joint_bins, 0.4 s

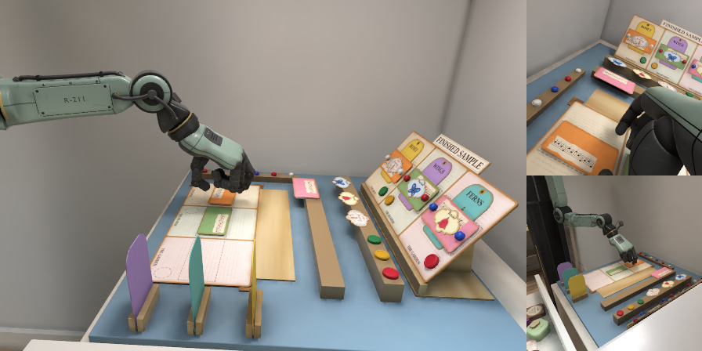R joints 0 -1 95 -1 -56 25, 588 29 53, 6 23 -97, 94 -33 -2, 36, tips 20 18 138, 20 94 140, 8 53 89, -13 48 79. Torso joints 740. Camera 440 -684 378, 30 88 -37, 95 -31 4

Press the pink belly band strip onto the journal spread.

115 172 91 103 115 140 72 128 126 126 128 130 126 128 128 130 128 128 129 128
